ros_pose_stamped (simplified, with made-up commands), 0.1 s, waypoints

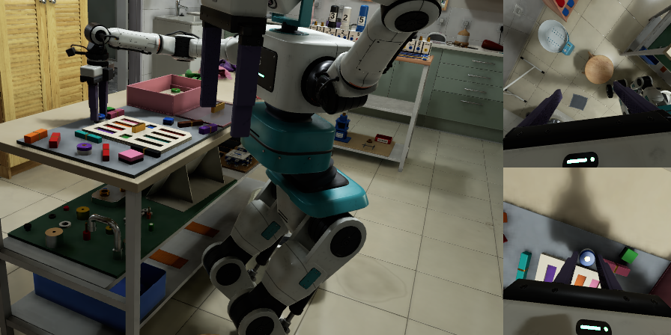R 490 -453 34, 0 0 -100, -58 -82 0, 45. L 405 472 324, 0 0 -100, 0 -100 0, 128. Base. Camera 629 1069 508, -39 -84 -38, -92 38 10
right_pose: {position: {x: 0.4898, y: -0.4527, z: 0.0342}, orientation: {x: 0.953, y: -0.302, z: 0.001, w: 0.002}}
right_gripper: {position: 0.0448}
left_pose: {position: {x: 0.4054, y: 0.4717, z: 0.3243}, orientation: {x: -1.000, y: 0.000, z: 0.000, w: 0.000}}
left_gripper: {position: 0.1280}
base: {forward: 0.0000, left: 0.0000, turn_left: 0.000}

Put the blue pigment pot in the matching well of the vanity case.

right_pose: {position: {x: 0.4896, y: -0.4528, z: 0.0345}, orientation: {x: 0.954, y: -0.299, z: 0.001, w: 0.001}}
right_gripper: {position: 0.0348}
base: {forward: 0.0002, left: 0.0000, turn_left: 0.000}
